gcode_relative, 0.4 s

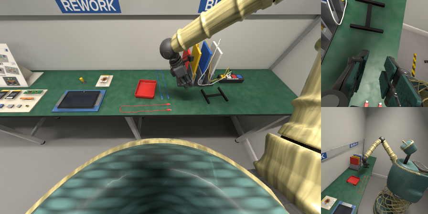R 611 -165 171, -4 -53 -84, -100 0 4, 32. Base. Camera 123 -1 608, 58 0 -81, 0 -100 0

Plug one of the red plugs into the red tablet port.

G91 G1 X-41.9 Y75.7 Z-39.8 A-11.0 B-1.5 C1.5 S31.7
